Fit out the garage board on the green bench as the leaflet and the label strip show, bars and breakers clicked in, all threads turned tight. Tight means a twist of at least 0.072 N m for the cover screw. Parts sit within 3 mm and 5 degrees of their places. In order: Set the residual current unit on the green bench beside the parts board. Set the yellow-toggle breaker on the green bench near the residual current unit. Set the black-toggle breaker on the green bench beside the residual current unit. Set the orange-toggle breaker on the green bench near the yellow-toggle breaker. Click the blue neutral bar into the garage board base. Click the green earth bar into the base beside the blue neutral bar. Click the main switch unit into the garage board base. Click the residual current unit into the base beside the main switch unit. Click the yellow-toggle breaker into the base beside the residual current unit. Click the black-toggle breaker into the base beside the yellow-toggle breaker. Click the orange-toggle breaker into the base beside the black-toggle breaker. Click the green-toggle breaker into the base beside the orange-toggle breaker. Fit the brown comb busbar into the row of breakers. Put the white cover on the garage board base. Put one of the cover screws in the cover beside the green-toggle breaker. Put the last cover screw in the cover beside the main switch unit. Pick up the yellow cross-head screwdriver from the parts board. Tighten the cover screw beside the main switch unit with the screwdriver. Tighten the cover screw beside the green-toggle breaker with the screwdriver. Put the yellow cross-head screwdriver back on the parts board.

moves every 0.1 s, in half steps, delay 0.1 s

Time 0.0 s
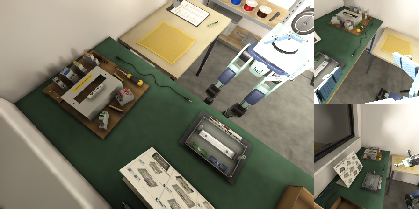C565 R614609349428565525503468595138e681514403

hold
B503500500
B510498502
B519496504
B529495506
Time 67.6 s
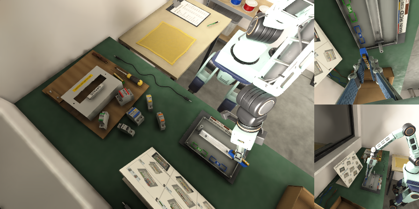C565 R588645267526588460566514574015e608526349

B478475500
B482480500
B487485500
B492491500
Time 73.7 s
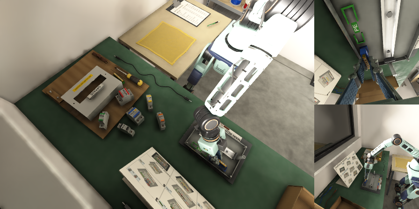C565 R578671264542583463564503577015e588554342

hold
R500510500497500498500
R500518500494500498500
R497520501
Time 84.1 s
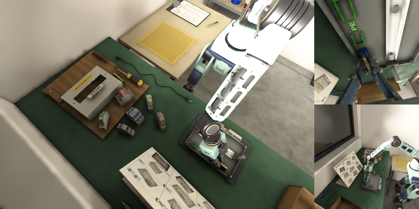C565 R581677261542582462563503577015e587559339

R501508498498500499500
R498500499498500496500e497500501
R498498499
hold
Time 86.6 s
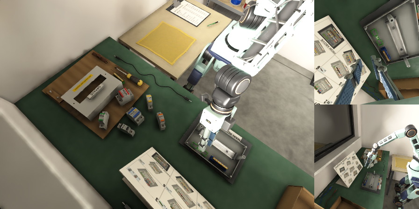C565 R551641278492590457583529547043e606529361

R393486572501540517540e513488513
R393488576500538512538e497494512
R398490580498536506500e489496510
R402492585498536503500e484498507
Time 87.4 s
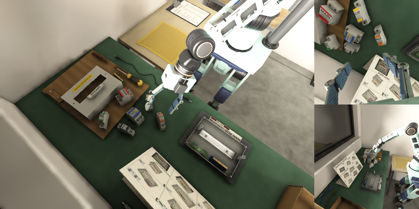C565 R508638314464588468593537497094e600528366

R417506594496534495500e464512501
R429506586496530495500e468512499
R444506571498524496500e468510501
R460506553497516498500e475508503
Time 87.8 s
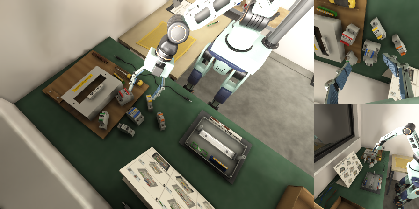C565 R493639331461588473591533477094e594530367

R474504533498512499500e485506502
R482502524498508499500e490504501
R483504523498508499500e487504501
R472508541498512496500e478508505
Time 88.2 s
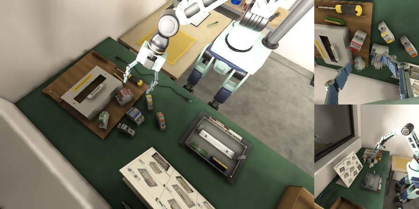C565 R487640338460588475590531469094e589531367

R460510560494518494500e464512508
R446514582490524489500
R441518597487528487500
R437522607483530482500
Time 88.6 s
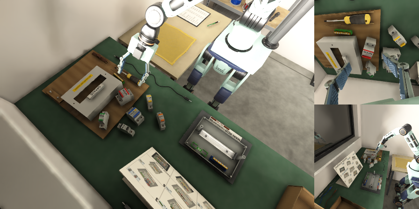C565 R476643356463590476585522451094e578535371

R439524608481528481500
R446532596483524482500
R456540581485522486500e429546533
R471556553489516491500e444544521
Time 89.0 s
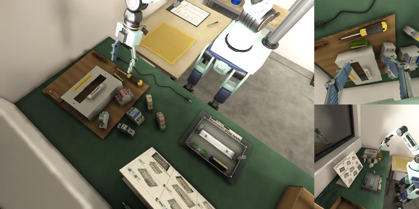C565 R465650376470591471575503434094e560544379

R486566529493508496500e456540513
R496562510
R498550503
R500528500
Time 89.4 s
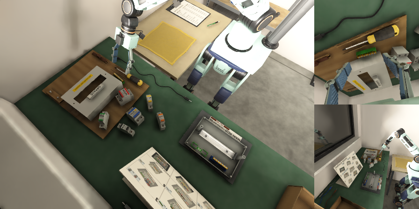C565 R463663380471590469573500432094e553551381

hold
R501500498
hold
hold
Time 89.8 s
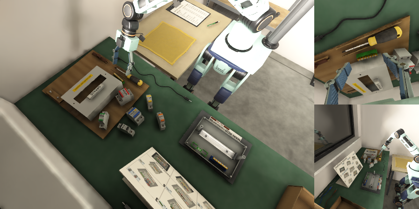C565 R463664380471590469573500432094e553551381

hold
R494518491501500498500
R485538483
R481552478
R481552481
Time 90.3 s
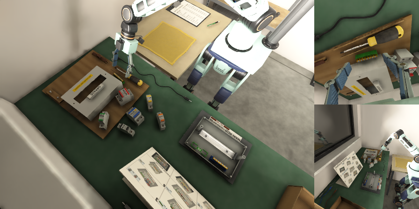C565 R461669378472591469573499432094e549557380

R485544486
R489532488
R493516496
R498504499
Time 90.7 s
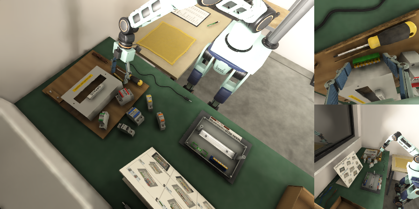C565 R458678375472591469573499432094e546562379

hold
hold
hold
R500500500500500500460
R500500500500500500460
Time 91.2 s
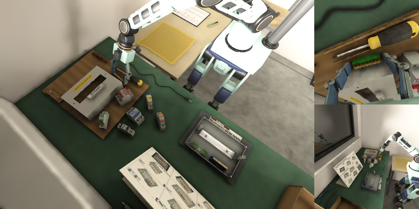C565 R458678375472591469573500432094e546562379

R500500500500500500460
R500500500500500500460
R500500500500500500460
R500500500500500500490
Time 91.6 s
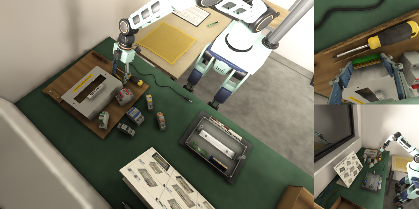C565 R458678375472591469573500432079e546562379

R500500500500500500490
R500500500500500500490
hold
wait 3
R500476500
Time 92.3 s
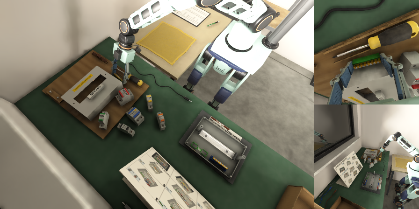C565 R458678375472591469573500432079e546562379

R500448500
R500422500e527464491
R500410500
R502404497502500501500
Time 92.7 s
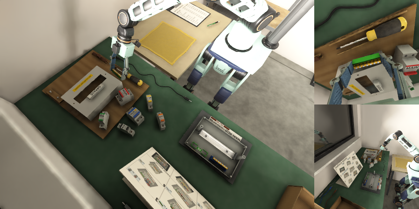C565 R458666375471591469573500432079e550557379

R510404492
R530414472506500506500
R552424452508500510500e583436465
R570436433510500514500
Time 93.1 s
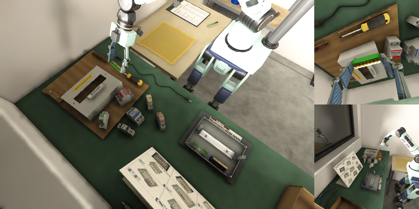C565 R464644369467590472573506432079e565542375

R580448425512500515500
R584464423510500511500
R583476425506500506500
R565488439e563478486
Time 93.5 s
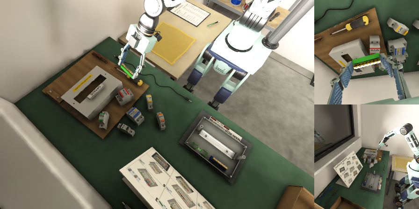C565 R482635353458588478571517432079e587530370

R547494456500498500500e541488491
R529500473498498499500e522494495
R522500481
R530500472498498499500
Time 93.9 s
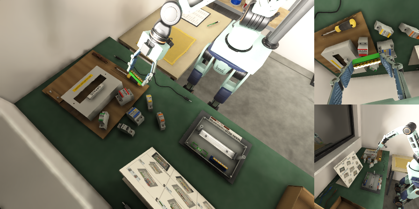C565 R489634346458588478572517432079e593529368

R547500456497498498500
R568500437495498497500
R585500421494496494500
R593502417493496493500e554492496
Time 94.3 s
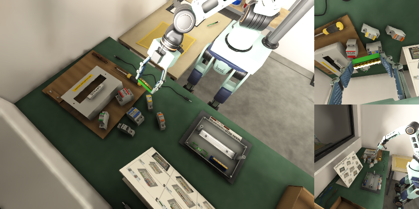C565 R503634333461588474573513433079e603526369

R596502412492496490500
R595502413492496490500
R595502413492496490500
R594504415494496491500
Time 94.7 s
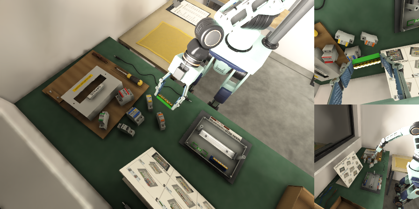C565 R521635316466589469575506434079e611525368

R593504412494496491500e542504486
R593510412495496492500e544510478
R595518413496496495500e546516472
R593530417499498497500
